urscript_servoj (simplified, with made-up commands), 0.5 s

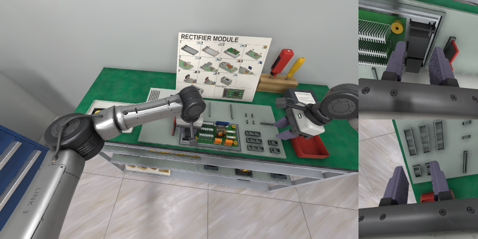R joints 58 77 -51 115 97 -87 -40, 435 -389 151, 7 27 -96, 97 -24 0, 36. L joints 82 6 -88 84 82 -90 66, 512 -69 78, 1 0 -100, 21 98 0, 39. Torso joints 278. Camera 230 -6 584, 55 -5 -84, -9 -100 0
right: servoj([1.0042, 1.3419, -0.8858, 1.9991, 1.6948, -1.5241, -0.7057])
right: rq_move(157)
left: servoj([1.4326, 0.1067, -1.5412, 1.4705, 1.4240, -1.5683, 1.1511])
left: rq_move(150)
set_torso([0.278])

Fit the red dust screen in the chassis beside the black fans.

right: servoj([1.0038, 1.3442, -0.8856, 1.9993, 1.6958, -1.5245, -0.7074])
left: servoj([1.4724, 0.1916, -1.4920, 1.4026, 1.4652, -1.6109, 0.9934])
left: rq_move(207)
